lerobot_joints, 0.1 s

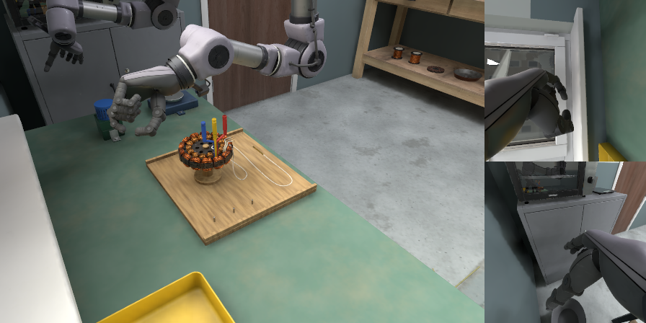R joints 14 15 91 144 102 -51, 499 -438 142, 44 -37 -82, -64 -77 0, 96, tips 15 -12 123, 26 105 124, 5 106 125, -16 106 122, -40 102 103. L joints -12 2 124 4 -45 -57, 486 304 225, 62 47 -63, -70 69 -18, 10, tips 15 -29 108, 22 -64 110, 5 -44 74, -11 -40 66, -27 -38 60. Torso joints 518. Base. Camera 614 874 556, -45 -67 -58, -83 56 0
{"right_j1.pos": 14.4, "right_j2.pos": 15.0, "right_j3.pos": 91.1, "right_j4.pos": 144.4, "right_j5.pos": 102.1, "right_j6.pos": -50.6, "right_grip.pos": 100, "right_thumb_x.pos": 15.0, "right_thumb_y.pos": -12.1, "right_thumb_z.pos": 123.1, "right_index_x.pos": 25.9, "right_index_y.pos": 105.5, "right_index_z.pos": 124.4, "right_middle_x.pos": 5.0, "right_middle_y.pos": 106.4, "right_middle_z.pos": 125.3, "right_ring_x.pos": -16.1, "right_ring_y.pos": 106.2, "right_ring_z.pos": 121.7, "right_little_x.pos": -39.7, "right_little_y.pos": 102.0, "right_little_z.pos": 103.2, "left_j1.pos": -12.2, "left_j2.pos": 2.0, "left_j3.pos": 123.6, "left_j4.pos": 3.6, "left_j5.pos": -44.8, "left_j6.pos": -57.1, "left_grip.pos": 10, "left_thumb_x.pos": 15.1, "left_thumb_y.pos": -29.2, "left_thumb_z.pos": 108.4, "left_index_x.pos": 22.4, "left_index_y.pos": -64.0, "left_index_z.pos": 109.6, "left_middle_x.pos": 5.0, "left_middle_y.pos": -43.7, "left_middle_z.pos": 74.5, "left_ring_x.pos": -11.3, "left_ring_y.pos": -40.1, "left_ring_z.pos": 66.2, "left_little_x.pos": -27.1, "left_little_y.pos": -37.7, "left_little_z.pos": 59.9, "t1.pos": 517.7, "forward.pos": 0.0, "left.pos": 0.0, "turn_left.pos": 0.0}

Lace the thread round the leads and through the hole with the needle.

{"right_j1.pos": 14.4, "right_j2.pos": 15.0, "right_j3.pos": 91.1, "right_j4.pos": 144.5, "right_j5.pos": 102.1, "right_j6.pos": -50.6, "right_grip.pos": 100, "right_thumb_x.pos": 15.0, "right_thumb_y.pos": -12.0, "right_thumb_z.pos": 123.1, "right_index_x.pos": 25.9, "right_index_y.pos": 105.4, "right_index_z.pos": 124.4, "right_middle_x.pos": 5.0, "right_middle_y.pos": 106.3, "right_middle_z.pos": 125.3, "right_ring_x.pos": -16.1, "right_ring_y.pos": 106.2, "right_ring_z.pos": 121.8, "right_little_x.pos": -39.7, "right_little_y.pos": 102.0, "right_little_z.pos": 103.2, "left_j1.pos": -11.1, "left_j2.pos": 1.5, "left_j3.pos": 124.0, "left_j4.pos": 11.9, "left_j5.pos": -45.7, "left_j6.pos": -45.3, "left_grip.pos": 10, "left_thumb_x.pos": 15.0, "left_thumb_y.pos": -29.2, "left_thumb_z.pos": 108.4, "left_index_x.pos": 22.7, "left_index_y.pos": -63.7, "left_index_z.pos": 109.1, "left_middle_x.pos": 5.0, "left_middle_y.pos": -43.7, "left_middle_z.pos": 74.7, "left_ring_x.pos": -11.3, "left_ring_y.pos": -40.1, "left_ring_z.pos": 66.3, "left_little_x.pos": -27.1, "left_little_y.pos": -37.7, "left_little_z.pos": 60.1, "t1.pos": 517.7, "forward.pos": 0.0, "left.pos": 0.1, "turn_left.pos": 0.0}
